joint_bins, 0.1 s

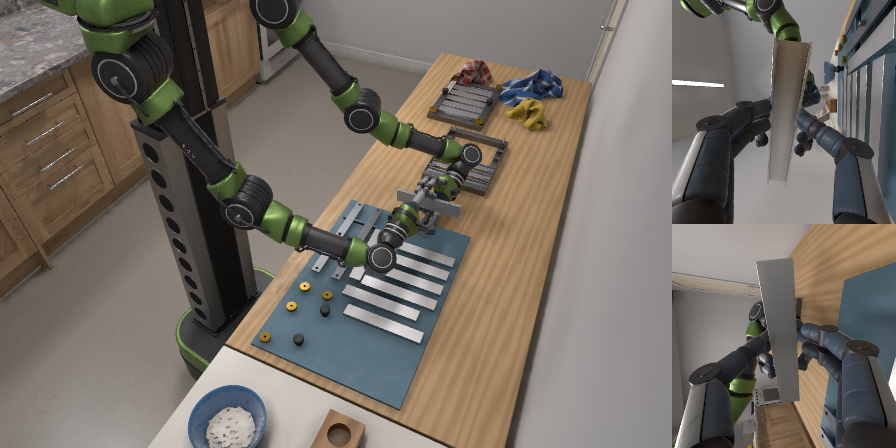R joints -21 26 50 119 -78 54, 587 204 1011, 14 96 -25, 21 -28 -94, 39, tips 0 -29 145, 12 27 147, -12 27 147. L joints 27 31 42 58 -106 -133, 543 238 993, -17 -95 26, 21 -29 -93, 27, tips 0 23 144, 12 -21 147, -12 -21 146. Torso joints 697. Base. Camera 956 -752 1904, -42 59 -69, 82 58 0

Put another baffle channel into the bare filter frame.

134 125 141 111 129 145 79 128 128 128 128 128 128 128 128 128 134 128 135 117 127 130 24 128 128 128 128 128 128 128 128 128 128 128 128 128
